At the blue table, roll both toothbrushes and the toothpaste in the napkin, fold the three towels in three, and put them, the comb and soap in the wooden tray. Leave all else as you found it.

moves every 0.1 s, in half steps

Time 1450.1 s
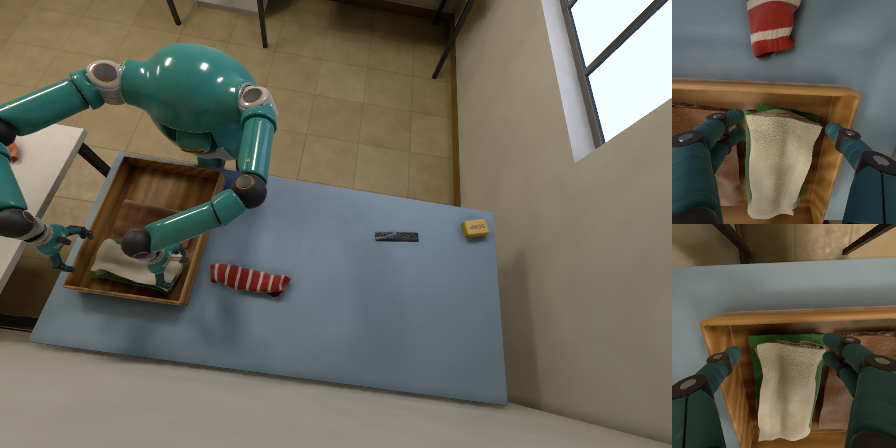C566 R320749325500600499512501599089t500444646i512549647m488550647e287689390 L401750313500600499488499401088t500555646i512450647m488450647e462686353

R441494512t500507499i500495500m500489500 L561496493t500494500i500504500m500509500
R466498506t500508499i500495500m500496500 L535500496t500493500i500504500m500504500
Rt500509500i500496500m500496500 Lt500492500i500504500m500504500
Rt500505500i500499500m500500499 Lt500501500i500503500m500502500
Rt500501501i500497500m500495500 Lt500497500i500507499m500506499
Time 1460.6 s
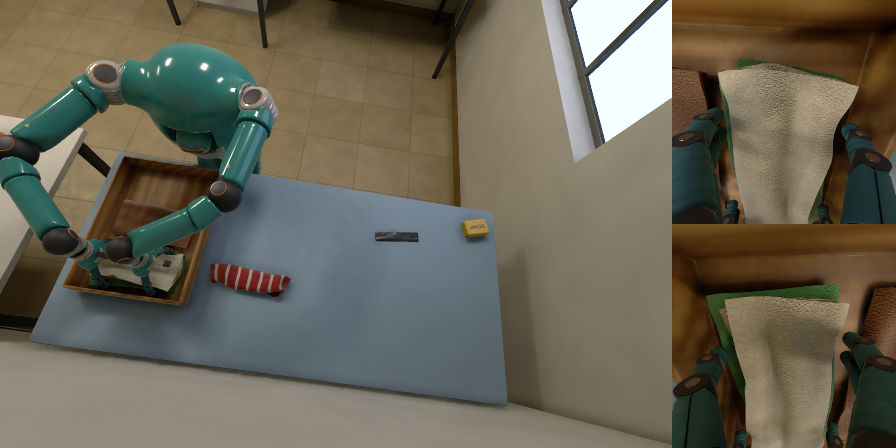C566 R341764320500600501512499599126t500427646i512572646m488572646e299697380 L381766315500600501488501401126t500574646i512427647m488427647e443697354

R500496500496500501500
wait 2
Rt500503500i500496500m500496500 Lt500496500i500504500m500503500
Rt500503501i500497501m500497501 Li500505500m500504500
Rt500503500i500497500m500497500 Lt500496500m500504500
Rt500503501i500498501m500497501 Li500501500m500501500
Rt500501499i500499500m500499500 Lt500494501i500504501m500504501
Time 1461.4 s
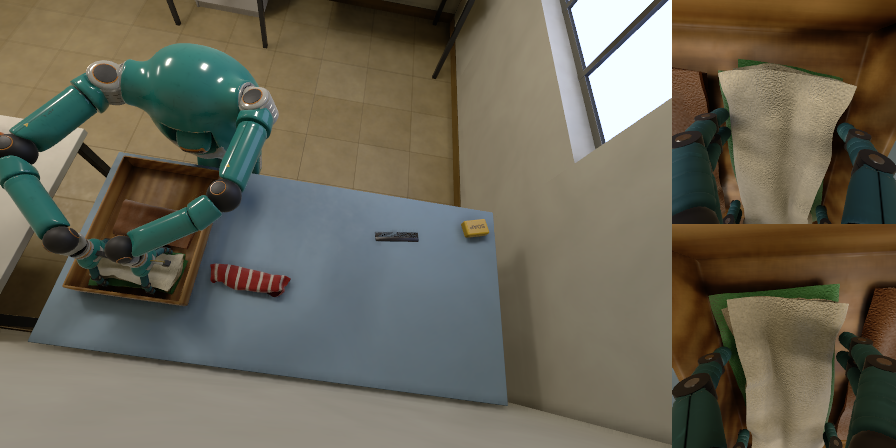C566 R341764320500600500512500599119t500431646i512568647m488567647e298697380 L381766315500600500488500401120t500569646i512432647m488431647e443697354

Rt500502501i500498501m500498501 Lt500499500i500501500m500501500
Rt500501499i500498499m500498499 Lt500496501i500504501m500504501
Rt500501500i500499500m500499500 Lt500502499i500499499m500498499
Rt500505501i500497501m500496501 Lt500497500i500502500m500501500
Rt500501500i500499500m500499500 Lt500493501i500506501m500505501
Rt500504501i500496501m500496501 Lt500488502i500509502m500509502
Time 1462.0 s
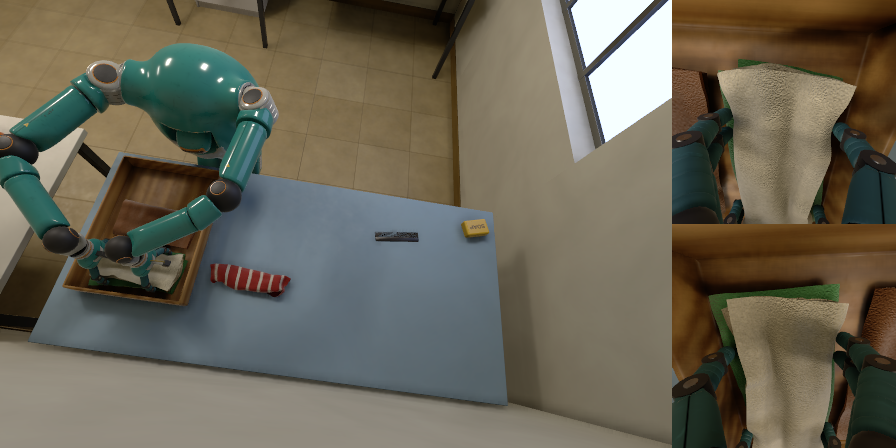C566 R341764320500600500512500599112t500435647i512564648m488564648e298697380 L381766315500600500488500401109t500562647i512437648m488436648e443697354

Rt500501499i500498499m500499499 Lm500508501
Rt500502500i500500499m500499500 Lt500493501i500506501m500506501
Rt500500499i500500499m500500499 Lt500496500i500504500m500504500
Rt500501500i500499500m500499500 Lt500496500i500504500m500503500
Rt500506501i500495501m500495501 Lt500497499i500503499m500503499
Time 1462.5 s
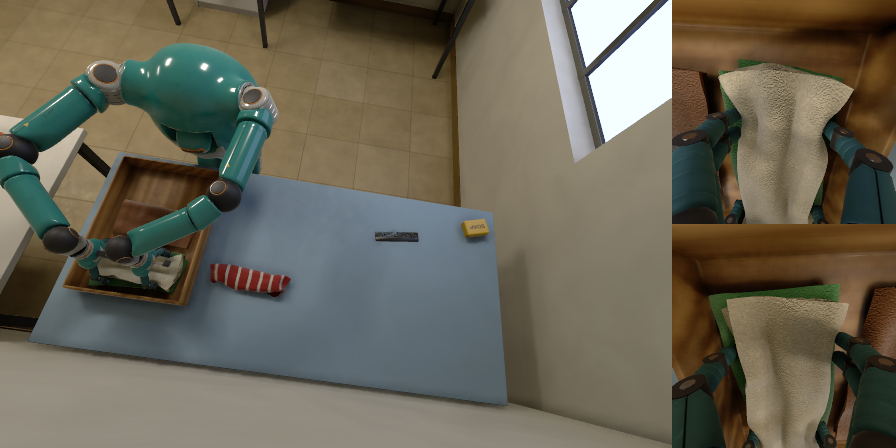C566 R341764320500600500512500599108t500437646i512562647m488562647e298697380 L381766315500600500488500401090t500552648i512445649m488444649e443697354

Rt500501500i500499500m500499500 Lt500497499i500504499m500504499
Rt500504500i500496500m500497500
Rt500498499i500501499m500502499 Lt500499499i500502499m500502499
Rt500504500i500497500m500498500 Lt500500499
Rt500499500i500500499m500500499 Lt500501499
Rt500504500i500496500m500496500 Lt500503499i500499499m500499499
Rt500499499i500499500m500501500 Lt500506499i500496499m500497499
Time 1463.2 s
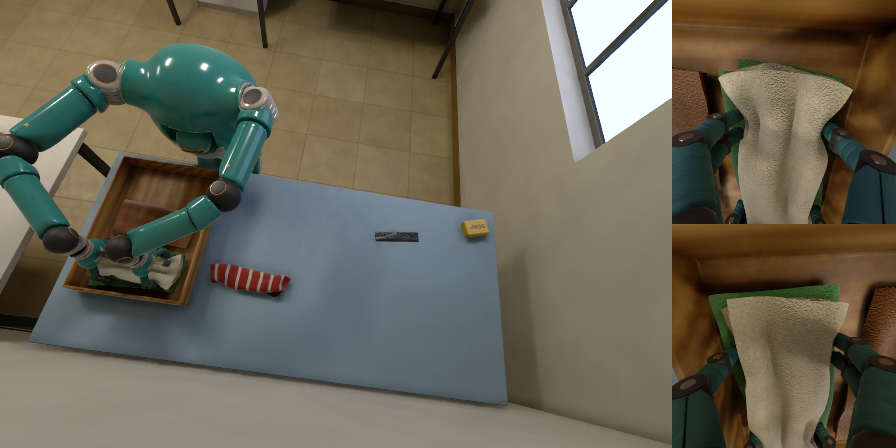C566 R341764320500600500512500599099t500442646i512557647m488558647e298697380 L381766315500600500488500401087t500552646i512448647m488447647e443697354

Rt500505500i500496501m500497501 Lt500507499i500495499m500496499
Rt500500499i500499500m500499500
Rt500502500i500497500m500497500 Lt500503500i500497500
Rt500506500i500494500m500494500
Rt500498500i500502500m500501500
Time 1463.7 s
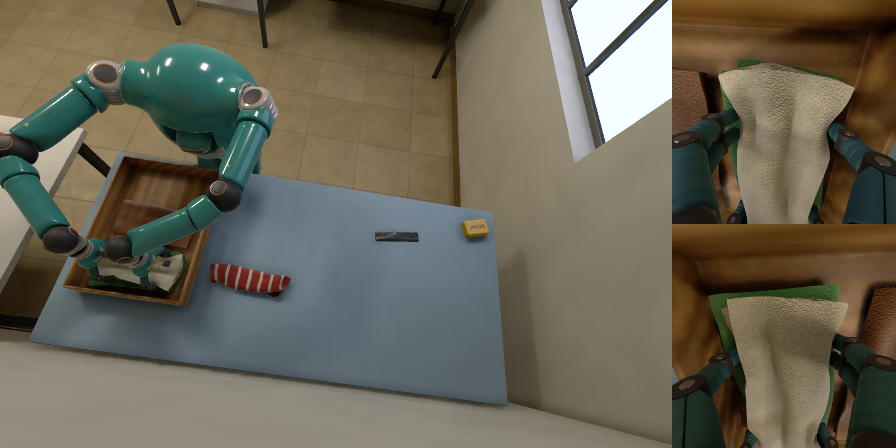C566 R341764320500600500512500599090t500446646i512553647m488554647e298697380 L381766315500600500488500401098t500558645i512443646m488444646e443697354

hold
hold
Rt500501499i500499499m500498499 Lt500497500i500501500m500501500
Rt500505500i500497500m500498500 Lt500493501i500504501m500505501
Rt500502500i500498500m500499500 Lt500489501i500508501m500508501
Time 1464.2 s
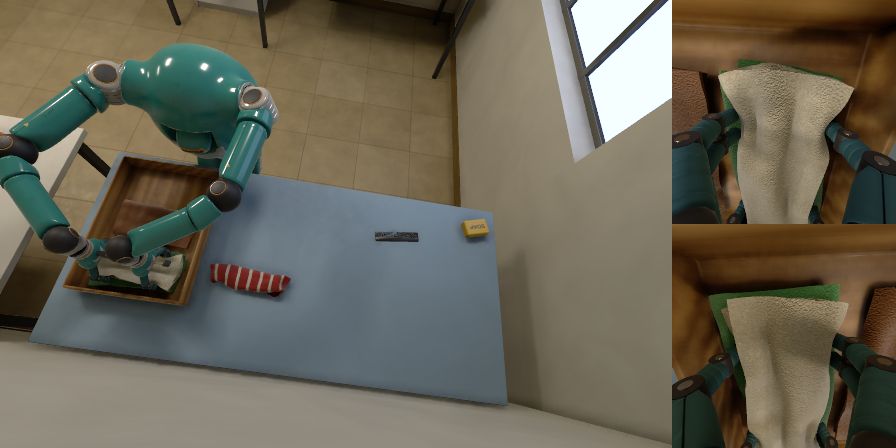C566 R341764320500600500512500599093t500445645i512555647m488555647e298697380 L381766315500600500488500401092t500554646i512445647m488446647e443697354

Rt500503500i500498500m500498500 Lt500487500i500510501m500510501
Rt500507500i500495500m500495500
Rt500512500i500492500m500491500 Lt500495500
Rt500511500i500492500m500492500
Rt500509500i500492500m500492500 Lt500501500
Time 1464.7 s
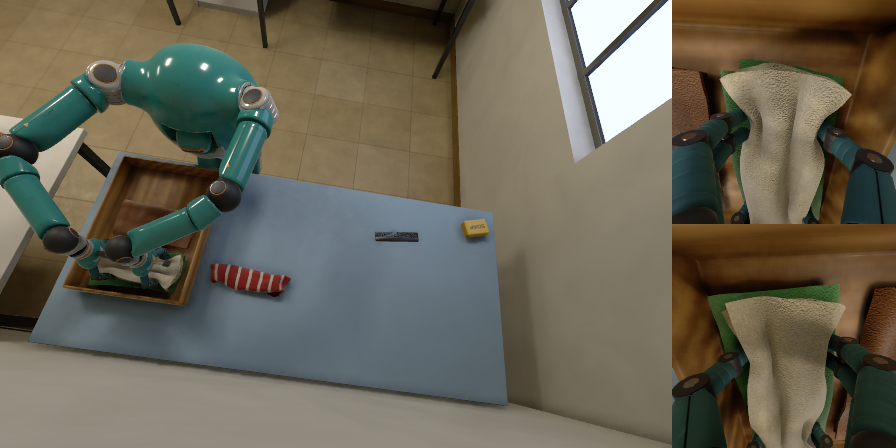C566 R341764320500600500512500599074t500456646i512547647m488547647e298697380 L381766315500600500488501401074t500544646i512452647m488454647e443697354

Rt500506500i500494500m500494500 Lt500499499i500503499m500502499
Rt500505500i500494500m500495500
R500502500t500508499i500491499m500491499 Lt500497499i500504499m500504499
Rt500506499 L500502500t500497500i500504500m500504500
R500502500i500495500 Lt500497500i500504500m500505500
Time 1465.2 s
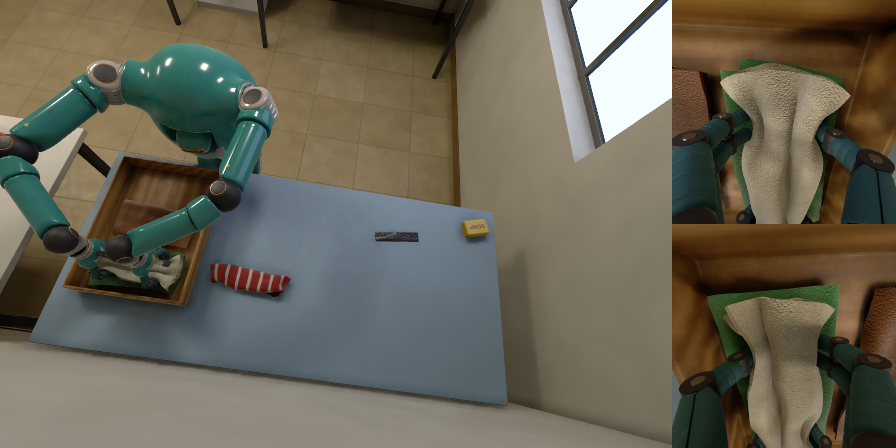C566 R341764320500600500512500599056t500465645i512537646m488538646e298697380 L381766315500600500488500401068t500542645i512456646m488457646e443697354

R500504500t500499500i500500501m500499500 L500504500
Rt500493501i500504501m500504501 Li500503500
Rt500491501i500506500m500506501 Lt500499500
Rt500491501i500505500 Lm500502500
Rt500495500m500503500
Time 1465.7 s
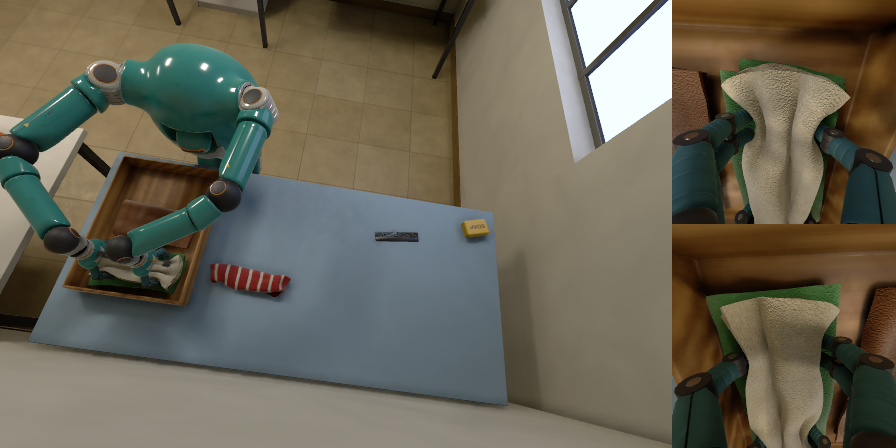C566 R341765320500600500512500599068t500457646i512542647m488542647e298697380 L380766315500600501488501401064t500540645i512459646m488459646e443697354

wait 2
Rt500503500i500498500m500498500
Rt500504500i500497500m500497500
R500502500t500509499i500493499m500493499 L502502499t500501500m500501500
Rt500512499i500490499m500490499
hold
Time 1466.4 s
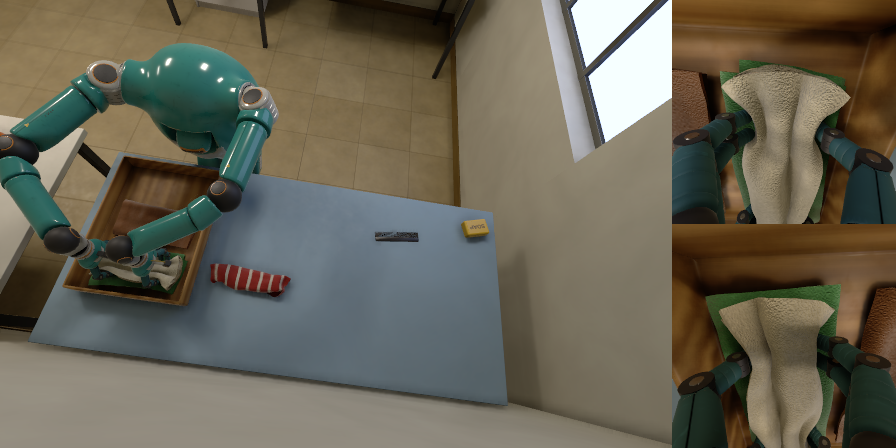C566 R341765320500600500512500599053t500466645i512535646m488536646e298697380 L381766315500600501488501401064t500540645i512459646m488459646e443697354

Ri500494500 L499502498t500498500i500504500m500503500
Rt500501500i500498500m500498500 Lt500496500i500503500
R500502500t500496500i500502500m500502500 L498504501t500491499i500506500m500506500
Rt500494501i500505501m500504501 Lt500488498i500509499m500509499
Rt500494501 Lm500509499
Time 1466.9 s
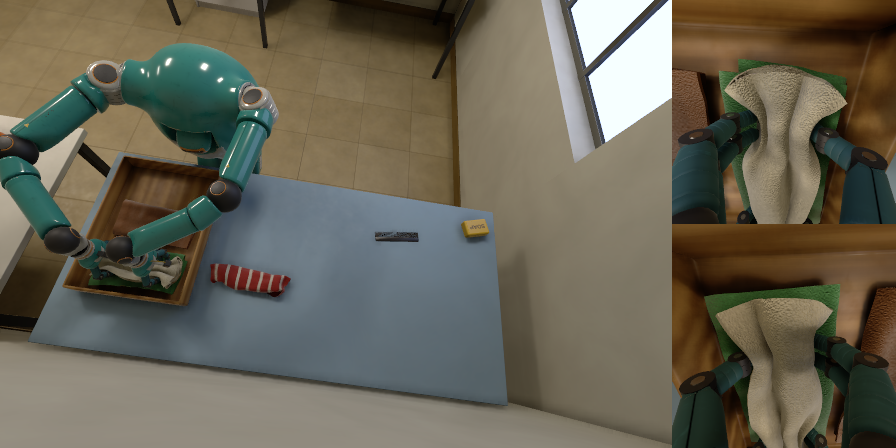C566 R341765320500600500512500599055t500464645i512536647m488536647e298698380 L381767315500600500488501401048t500531644i512466646m488466646e443697354

Lt500494500
Rt500501500i500499500m500499500 Li500504500m500504500
Rt500506499i500496499m500496499 Lt500500501i500502500m500501500
R500502500t500511498i500492499m500492499 Lt500504501i500499501m500499501
Rt500512498i500491499m500491499 Lt500506501i500498501m500497501
Lt500506500i500498500
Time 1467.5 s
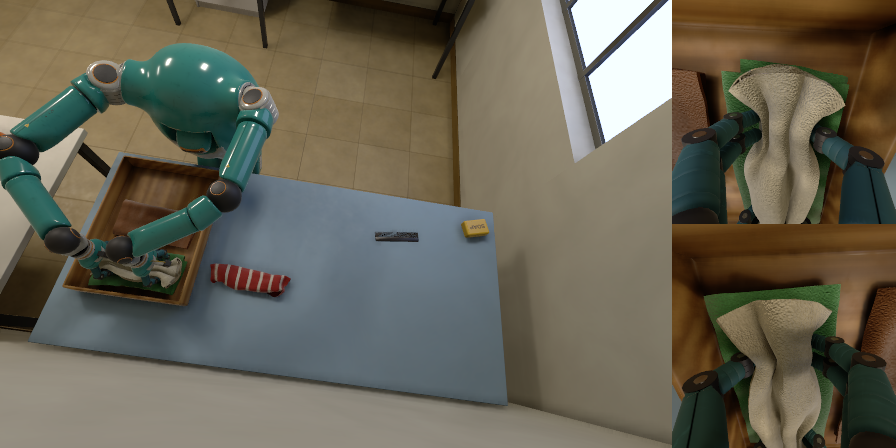C566 R341765320500600500512500599044t500471644i512531646m488532646e298698380 L381767315500600500488500401048t500532645i512467647m488467647e443697354

Rt500505500i500495500 Lt500505500i500498500m500497500
Rt500502500m500496500 L500502500t500499500i500501500m500501500
Rt500500501i500498500m500498500 Lt500493499i500504499m500504499
Rt500496501i500501500m500501500 Lt500489498i500508499m500508499
Rt500494501i500503500m500503500 L500502500t500488498i500509499m500509499
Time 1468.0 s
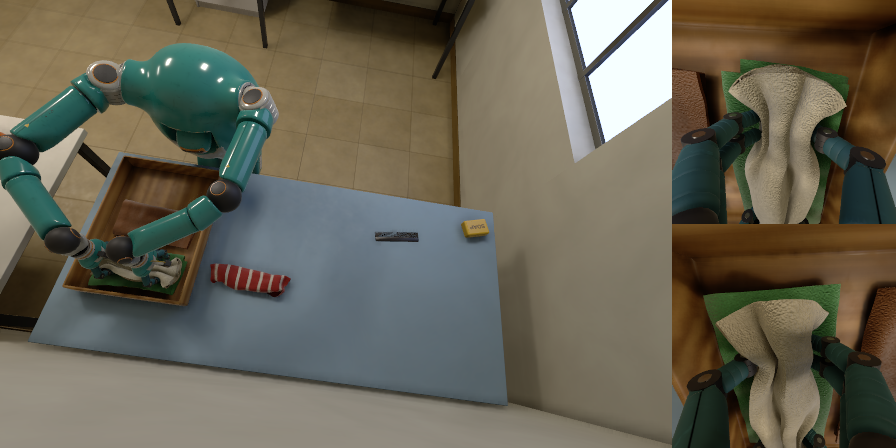C566 R341765320500600500512500599040t500472645i512529646m488529646e298698380 L381767315500600500488500401045t500531645i512468646m488468646e443697354

R499502498i500503500m500503500 Li500508499m500508499
Rt500496500i500503500 Lt500495500
Rt500499500i500501500 Lt500497500i500504500m500504500
Rt500501500 Lt500498500m500503500
Rt500506499i500496500m500497500 Lt500499500i500502500m500502500
Rt500510498i500493499m500494499 Lt500501500i500501500m500501500
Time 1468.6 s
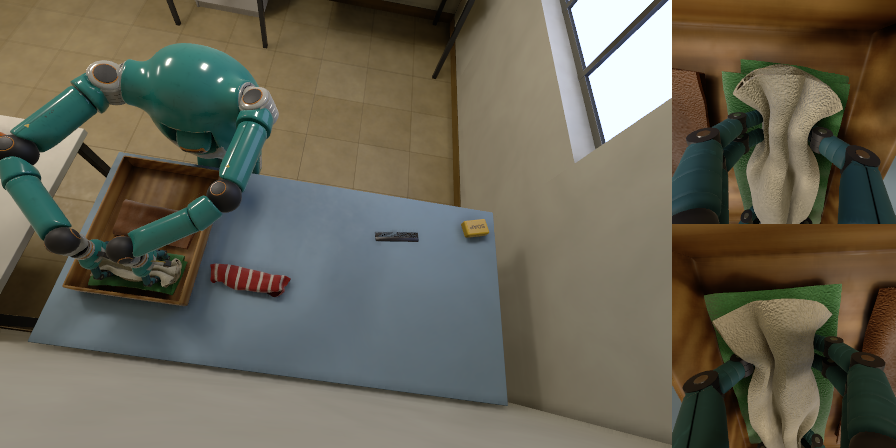C566 R341765320500600500512500599046t500468646i512531646m488531646e298698380 L381767315500600500488500401038t500527645i512471646m488472646e443697354

Rt500512497i500491498m500491498 Lt500503500i500500501m500499500
Rt500510498i500491499m500491499 Lt500499500i500503500m500502500
Rt500508498i500492499m500492499 Lt500495499m500503499
Rt500507499m500494500 L500502500t500490498i500507498m500507499
Rt500504500 Lt500488497i500509498m500509498
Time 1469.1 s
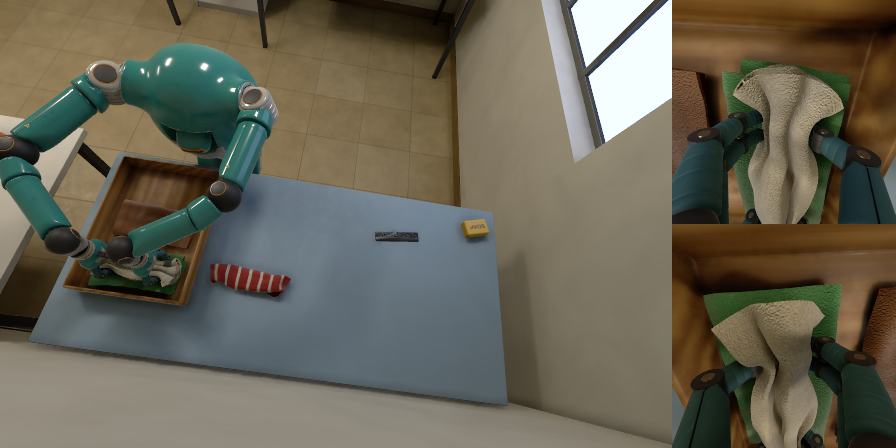C566 R341765320500600500512500599027t500478644i512523645m488522645e298698380 L381767315500600500488500401038t500527645i512471647m488472646e443697354

Rt500505500i500496500m500496500
R500502500t500506499i500494499m500495499 Lt500491497i500508498m500508498
Rt500508498i500493499m500494499 L501502497t500491498i500508498m500508498
Rt500509497i500492498m500493498
L500502500
Rm500494499 Lt500493499i500508499m500507499
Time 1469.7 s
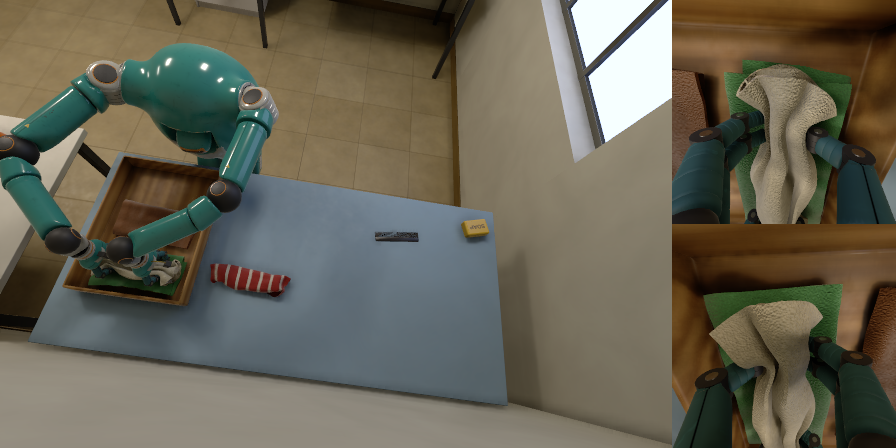C566 R341766319500600500512500599022t500480644i512520646m488519645e298698380 L381767315500600500488500401029t500521644i512474646m488476646e443697354

Rt500508498i500493499
Lt500493498m500508499
R500502500m500494499 Lt500492498i500509498
Rt500509497i500493498 Lm500508498
Rm500493498 Lm500508498
Rt500510497i500492498 Li500509498
Lt500492498
Lm500508498
hold
Lm500509498
Lt500492497i500509498
hold
Lt500491497
hold
R498500501
R498492501 L500494500
R500484500 L500486500
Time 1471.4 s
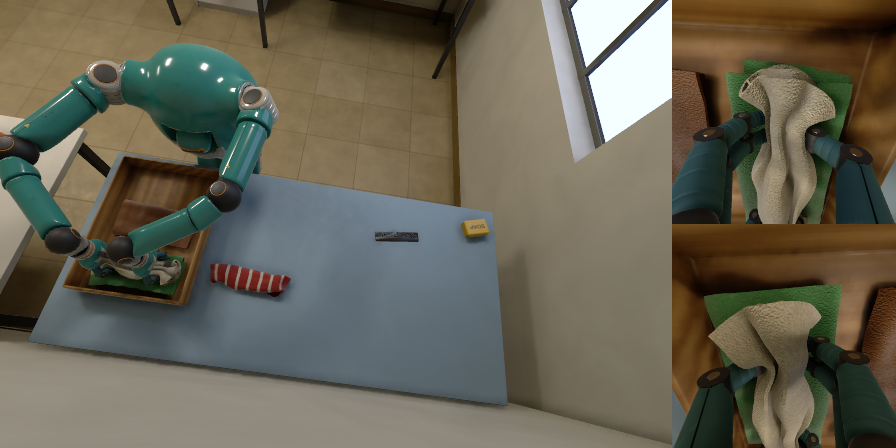C566 R341765320500600500512500599020t500481645i512519646m488518646e298698380 L381767315500600501488501401025t500519644i512476647m488478646e443697354

R500478500 L500478500
R500476500e500482500 L500474500
R500474500e500480500 L501472502i500509498
R499474503 L501472502
R500470506 L502470506
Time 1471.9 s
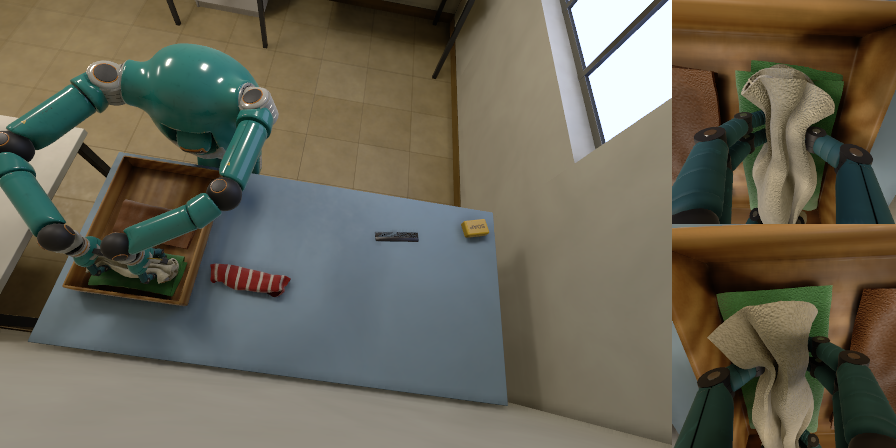C566 R341759320500600500512500599020t500482645i512518646m488517646e298694381 L381760315500600500488500401024t500520644i512477647m488478646e444694354

R501468510 L504468511
R502468516 L503466516
R501468521 L503468520
R502470518 L503470520
R502478516 L503476516500500500500
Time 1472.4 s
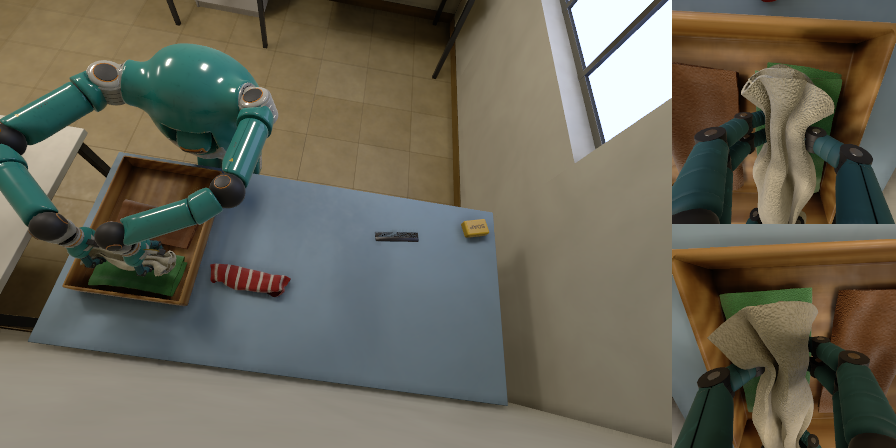C566 R341750324500600499512501599020t500482645i512518646m488517646e295689383 L381751319500600500488500401024t500520644i512477647m488478646e447688353

R501488508 L503488508
hold
hold
R498500501
R499500504 L501500504
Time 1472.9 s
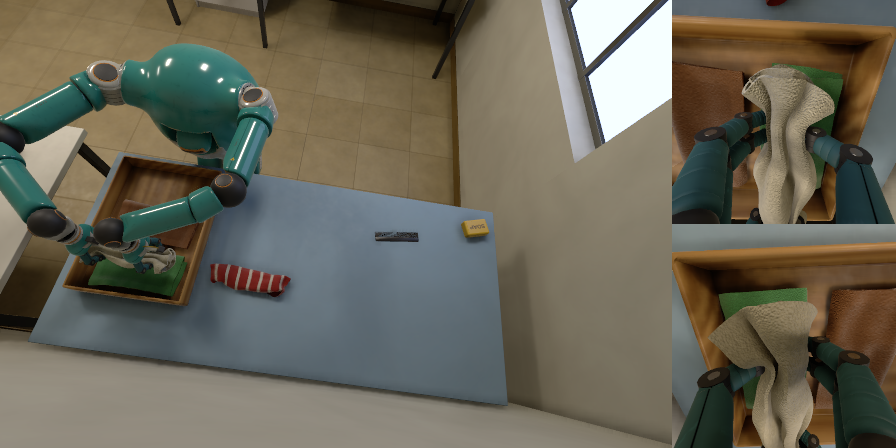C566 R341748325500600500512500599020t500482645i512518646m488517646e295689384 L381749320500600500487500401024t500520644i512477647m488478646e448687353

R502500525504500499500 L505500526502500499500e513490500
R506500547506500500500 L508500548506500498500
R508500565506500500500 L510500564506500500500
R509502573506500500500 L513502572506500500500
R509500580508500499500e470488530 L513500578508500499500
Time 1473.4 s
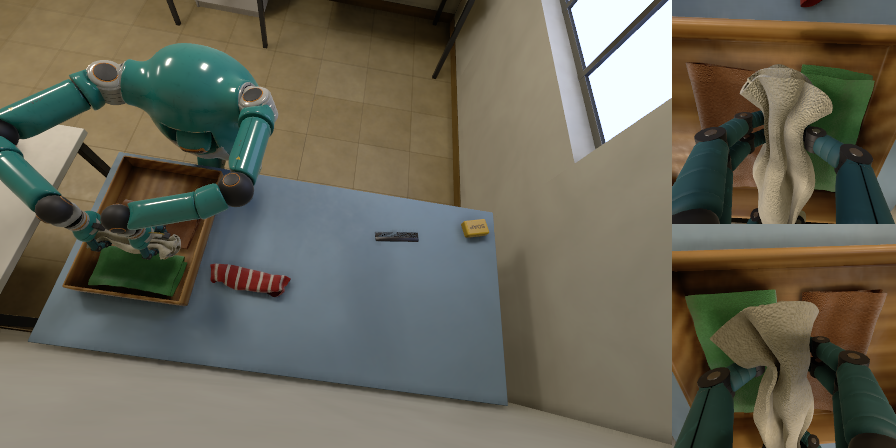C566 R343748339500600504512496599019t500482645i512518646m488517646e289688388 L383749334500600504487504401024t500519644i512477647m488478646e454685353

R510498583508500499500 L512500583508500497500
R511498585508500499500 L515502586508498497500
R510500583508500499500 L515502584508498499500
R510500581508500499500 L514502582508500499500
R509500580508500499500 L513502580508500497500
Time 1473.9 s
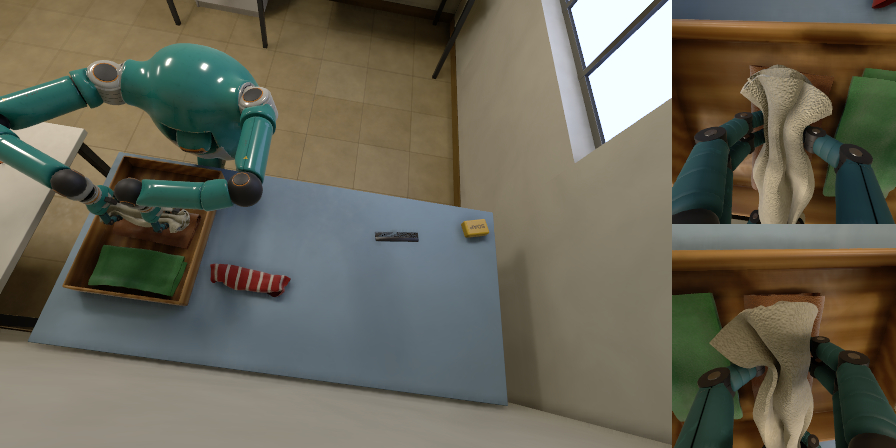C566 R346748362501600510512490599019t500482645i512518646m488517646e282686395 L386749357501600510488510401024t500519644i512477647m488478646e459684353

R508504578508500499500t500509497e483488523 L514504576508500497500
R508508578508500499500m500493498 L513508574510500499500
R509512580508500499500 L514514576510500499500
R508516578508500499500i500492498 L514518576508500497500m500509497
R507518574508500499500t500509497 L513520572508500497500e489508500
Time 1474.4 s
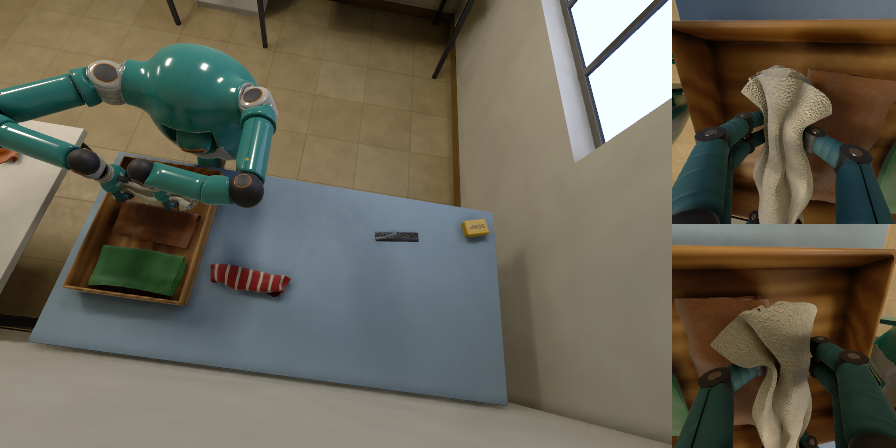C566 R348750381502599515512484598019t500482645i512518646m488517646e278685400 L388751376501599516488516402023t500519644i512477647m488478647e460686353

R508520569508500499500 L513522566509500497500e491508499
R505518557508500499500 L511520555509500497500
R503514544508500499500 L509514543508500499500
R500508525 L506508523
R499502509 L505504507
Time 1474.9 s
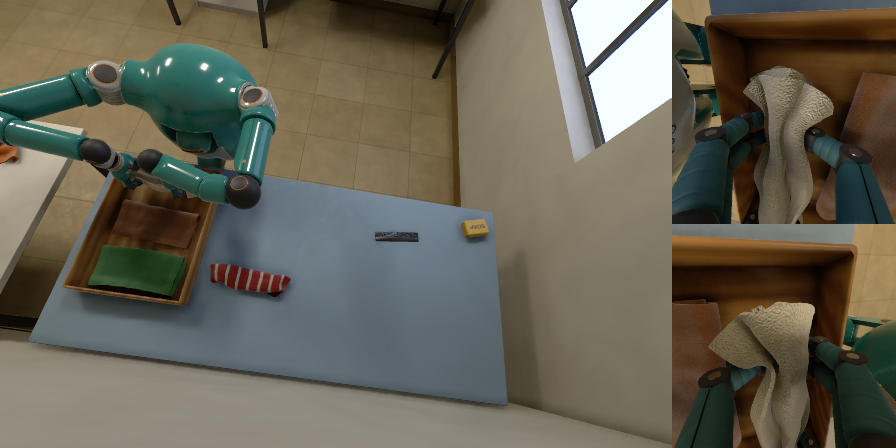C566 R350755397503598522512478597019t500482645i512518646m488517646e277687402 L390756391502598522488522403023t500518644i512477647m488478646e458688353

R499500503502500499500
hold
R497500499
R497502499 L502504499
R497514499 L502516499
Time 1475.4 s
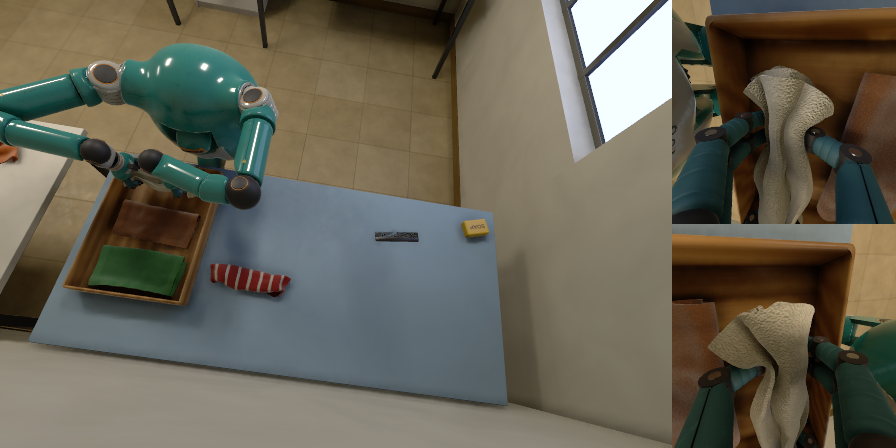C566 R350755397503597522512478597018t500482645i512518646m488517646e277687402 L390756391502598522488522403023t500518644i512477647m488478646e458688353

R497526499 L502528499
R497532499 L502532499
R498532501 L502532499
R498528501 L502530499
R498524501 L502524499
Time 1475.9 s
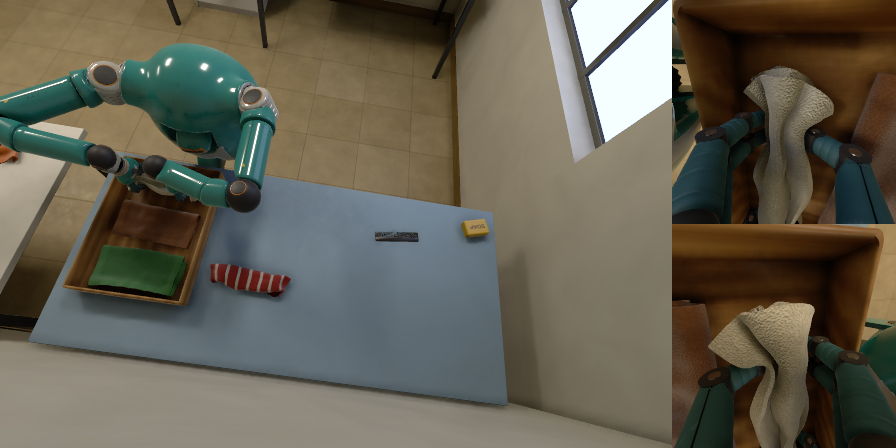C566 R350763397503597522512477597018t500482645i512518646m488517646e277692401 L390764391502597522488522403023t500518644i512477647m488478646e457693352

R497522499 L502522499
R497520499 L503520497
R497516499t500510497 L504518499
R499512498 L502514499
R498508501
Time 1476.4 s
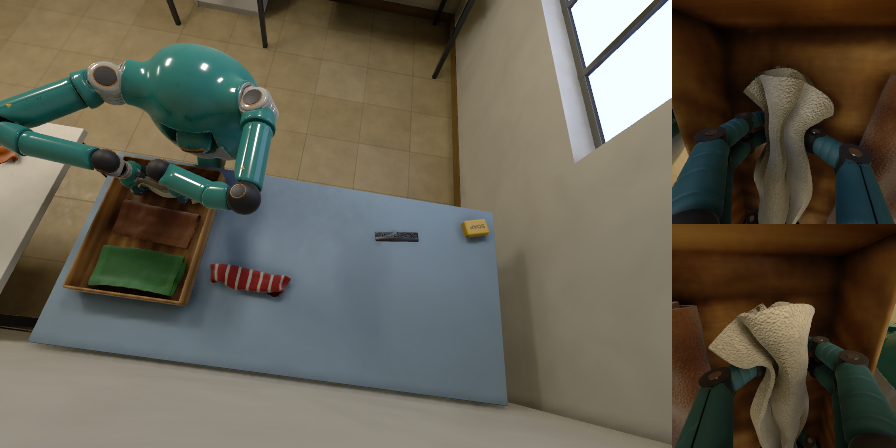C566 R350767397503597522512478597018t500483645i512518646m488517646e278695400 L390769391502597522488522403023t500518644i512477647m488478646e457696352

Rm500493498
Ri500492498 L502502499
hold
Rt500509497 Lt500493498
R497500499t500500499i500501499m500501500 L502500499t500502500i500501499m500500499
Rt500485501i500514501m500515501 Lt500516502i500488500m500487500
Rt500477500i500522500m500523500 Lt500525502i500481500m500480500
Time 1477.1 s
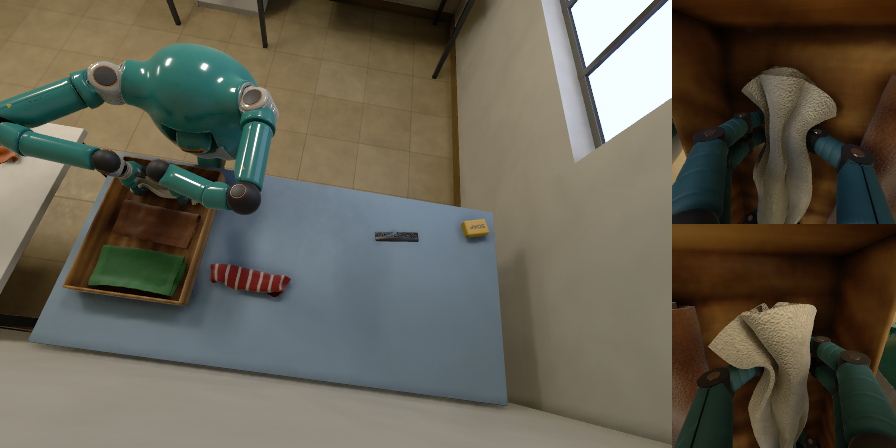C566 R350768397503597522512477597027t500478645i512522647m488521647e277695400 L390769391502597522488522403032t500523645i512474647m488474647e457696352

R499500498t500478500i500521500m500522500 Lt500523501i500481499m500481500
Ri500513499 Lt500516500
Rt500495500m500505500 Lt500505500i500495500m500495500
Ri500501500 Lm500499500
Li500501500
hold
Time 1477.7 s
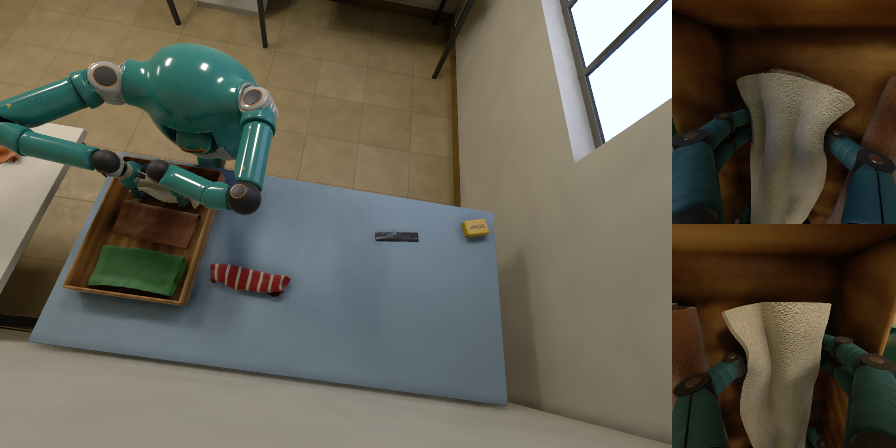C566 R350768397503597522512477597067t500457646i512541647m488541647e277695400 L390769391502597522488522403071t500544646i512457647m488456647e457696352

R500498500 L500498500
Lt500500499
hold
R500498500 L499498498
hold
Lt500500501
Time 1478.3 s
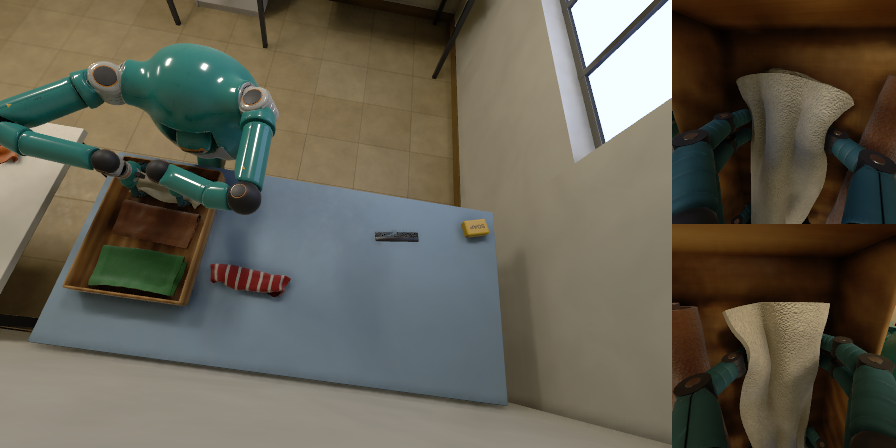C566 R350767397503597522512477597067t500457646i512541647m488541647e277695400 L390768391502597522488523403070t500544645i512457647m488456647e457696352

R500498500 L500498500
hold
hold
R500498500 L500498500
Re502492499
hold
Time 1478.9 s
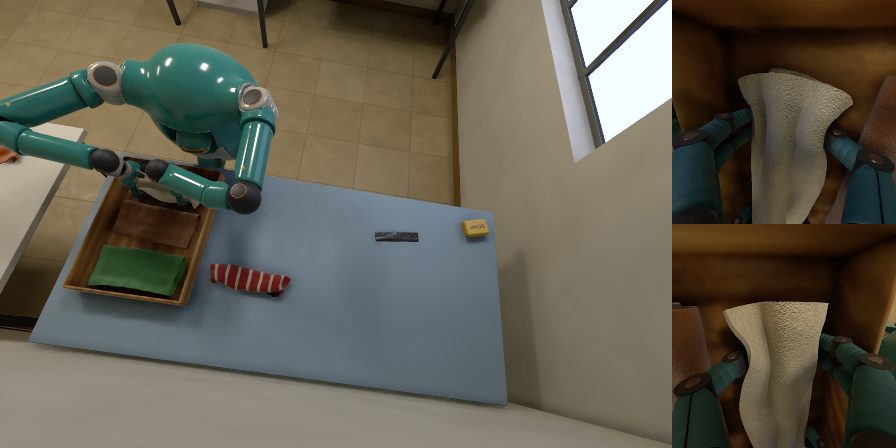C566 R350767397503597523512477597067t500457646i512541647m488541647e278694400 L390768391502597522488522403070t500544646i512457647m488456647e457696352

R501498497 L500500500
L500500500
Rt500495500i500505500m500505500 L500498500t500505500i500494500m500495500
R500498500t500487500i500514500m500513500 L500496500t500514500i500486500m500487500
R500496500t500480500i500520500m500520500 L500496500t500519500i500479500m500479500
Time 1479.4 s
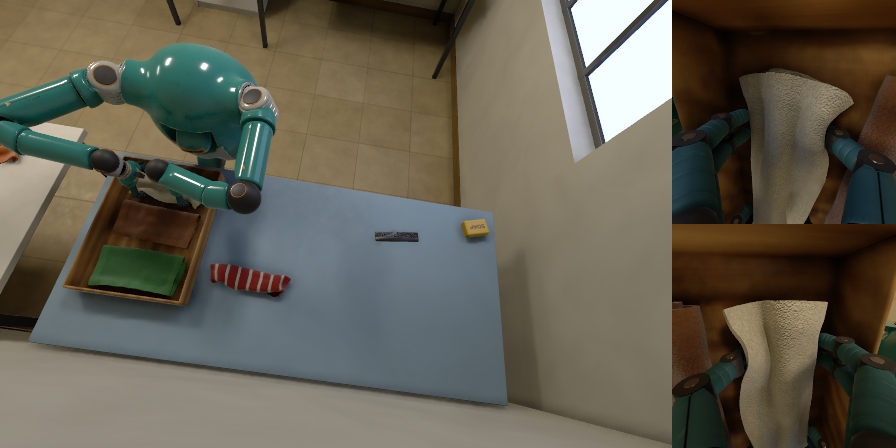C566 R350766397503597523512477597076t500453646i512546647m488546647e278694400 L390767391502597522488522403080t500549646i512452647m488452647e457695352

Lt500517500
R500498500 L500498500t500511499
R499496498 L500496500
L500496500
R500498500 Lt500500499
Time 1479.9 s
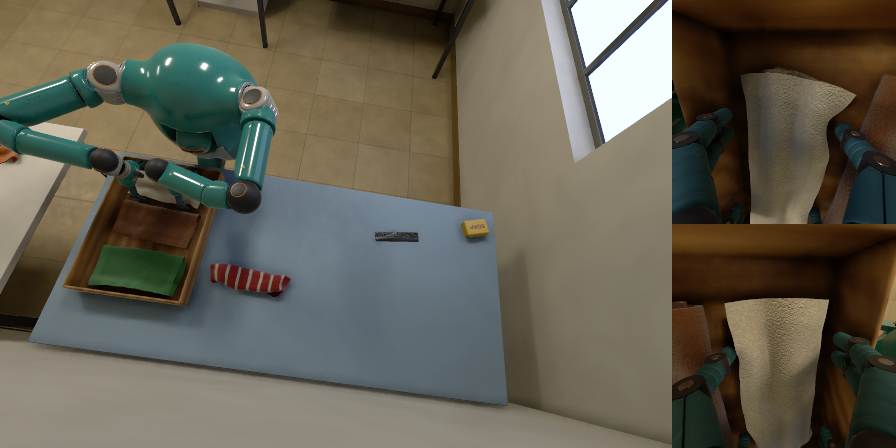C566 R350765397503597522512477597108t500437646i512561647m488562647e278693400 L390767391502597522488522403114t500567645i512436647m488435647e457695352

R500498500 L500498500t500499500
R500496500 L500496500
L500496500
R500498500
R500498500 L500498500
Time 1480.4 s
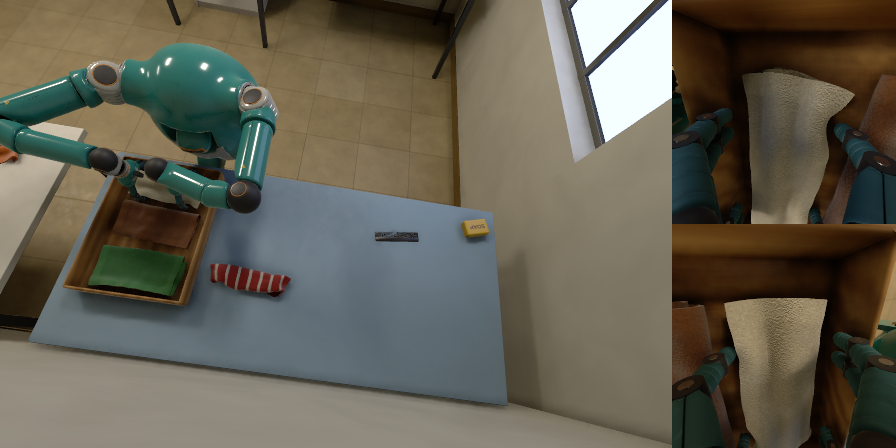C566 R350765397503597522512477597108t500437646i512561647m488562647e278693400 L390766391502597522488522403113t500566645i512436647m488435647e457694352

R500496500 L500496500
hold
R500498500 L500498500
R499498498 L500498500
R499496498 L500496500
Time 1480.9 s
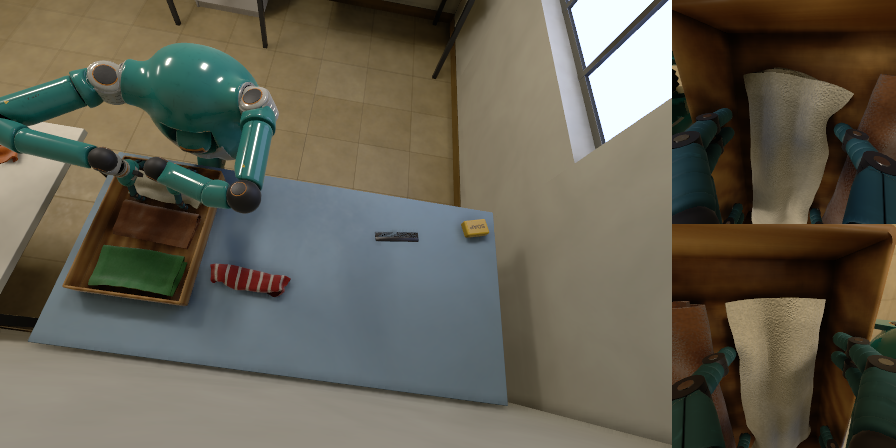C566 R350764397503597522512477597108t500437646i512561647m488562647e278692400 L390765391502597522488522403113t500566645i512436647m488435647e457694352

hold
R500498500 L500498500
hold
hold
R500498500t500502500i500499500 Lt500499500i500501500
R500492500t500506500i500495500m500496500 L500492500t500495500i500505500m500504500
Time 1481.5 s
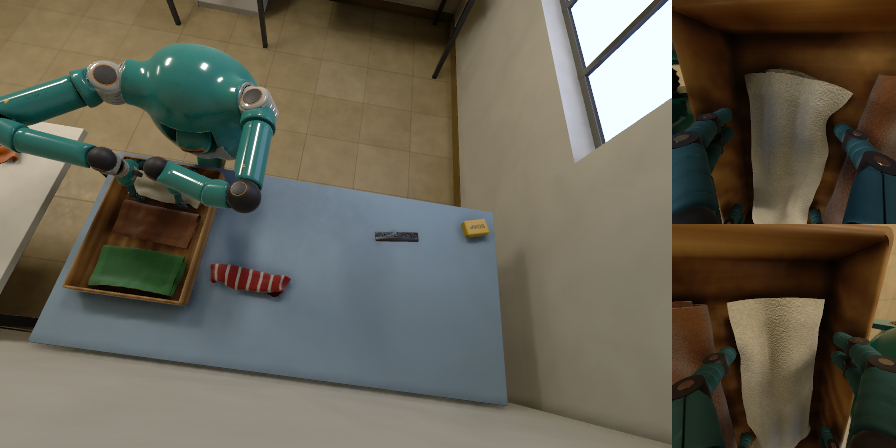C566 R350763396503597522512477597107t500438646i512561647m488562647e278692401 L390764391502597522488523403112t500565645i512436647m488435647e457694352

R499482498 L499482498
R499476498i500496500m500496500 L499476498t500496500i500505500m500504500
R499476498t500499500i500499500m500499500 L500474500t500494500i500507500m500508500
R500476500t500503501i500496501m500496501 L500474500t500491500i500512500m500511500
R500474500t500504500i500493500m500493500 L498476501t500492500i500512500m500511500
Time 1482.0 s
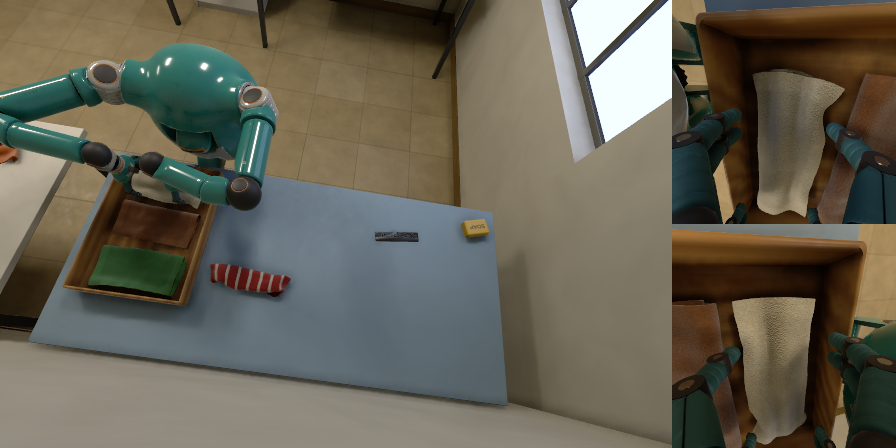C566 R350756396503597522512477597096t500443646i512555647m488556647e277689402 L390758391502597522488522403090t500555646i512448647m488447647e458690352

R500476500t500511500i500489500m500489500 L498478501t500493500i500512500m500511500
R500482500t500510499i500490499m500490499 L498482501t500494500i500512500m500511500
R499490498i500489500m500489500 L498488501t500494500i500512500m500512500
Rt500505500i500488500m500488500 Lt500493500i500512500m500512500
Rt500505500i500488500m500488500 Lt500492500i500505500m500512500
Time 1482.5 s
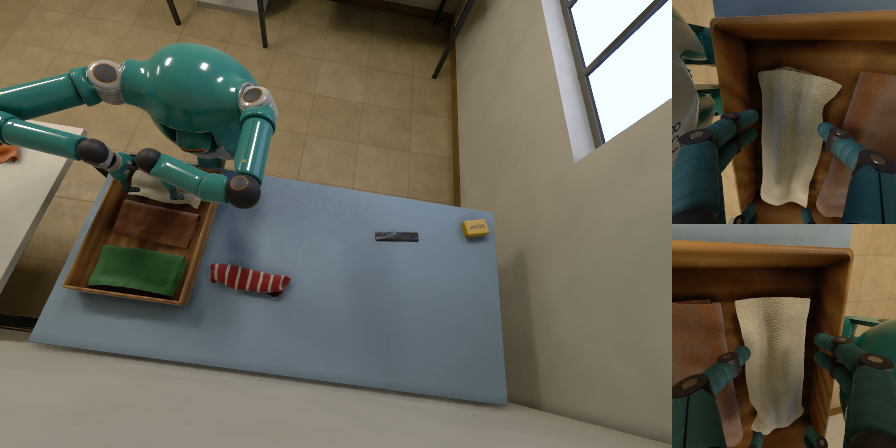C566 R350753396503597522512477597069t500454646i512539647m488540647e277687402 L389754391502597522488522403064t500545646i512465647m488463647e458688353

Rt500507500i500489500m500488500 Lt500492500i500505500m500505500
Rt500508500i500495500m500495500 Lt500489500i500504500m500505500
Rt500511500i500496500m500495500 Lt500499500i500502500m500502500
R498500501t500503500i500497500 L497500499t500496499i500505499m500506499 B500501500
R496500499t500501500i500499500m500499500 L494500500t500495500i500501500m500501500 B499503500
